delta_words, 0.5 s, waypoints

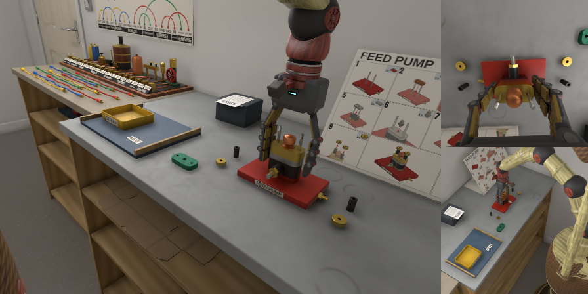R 157 278 510, 0 100 0, -74 0 67, 84. Camera 1194, 3 45 89, 100 -6 0

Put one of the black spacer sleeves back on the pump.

R left 1 up 84 near 2 tipaway 0
